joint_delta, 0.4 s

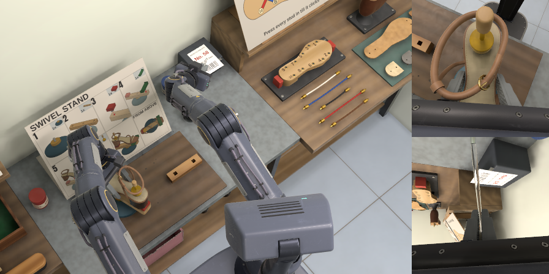R joints -11 64 -34 65 -65 43 -70, 689 -420 990, 36 -76 -55, 91 42 0, 4. L joints -13 71 -2 53 1 85 37, 523 22 927, -47 -18 -87, -35 94 0, 51. Torso joints 589. Base. Camera -161 325 2590, 35 -32 -88, -62 -78 4

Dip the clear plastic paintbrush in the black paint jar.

R535380610585587457374496 L489524503462460546422483 B500500500
